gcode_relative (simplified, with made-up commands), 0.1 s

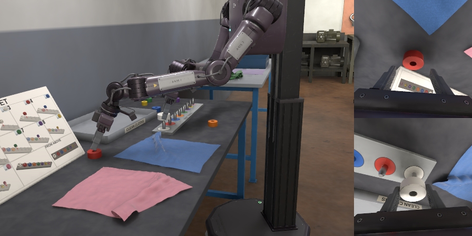R 455 62 876, 34 0 -94, 0 100 0, 54. L 721 312 854, 46 3 -88, -8 100 0, 73. Base. Camera 517 1521 1280, -8 -96 -28, -100 9 -3

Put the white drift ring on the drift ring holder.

T1 G91 G1 X0.1 Y0.8 Z-4.8 A0.0 B0.0 C0.0 S44.0
T2 G91 G1 X0.1 Y0.1 Z-2.2 A-0.1 B0.1 C0.3 S67.0
